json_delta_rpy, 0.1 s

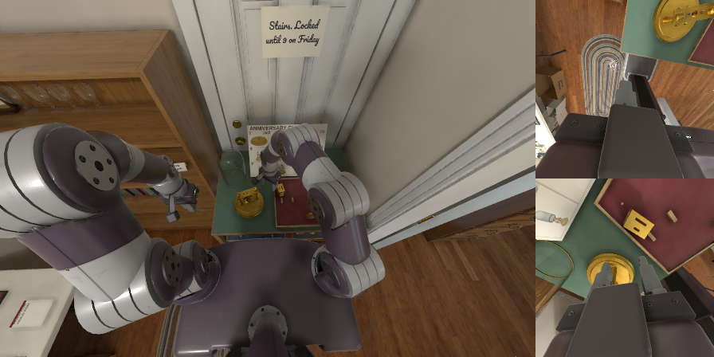R 472 -40 129, 0 0 -100, -60 -80 0, 50. L 280 240 325, 1 0 -100, 0 -100 0, 0. Base. Camera 20 -23 902, 54 -1 -84, -3 -100 -1

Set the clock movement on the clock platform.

{"right": {"position": {"x": 3.2, "y": -9.4, "z": -6.9}, "rotation": {"roll": -0.2, "pitch": 0.2, "yaw": 7.9}, "grip": 0.55}}
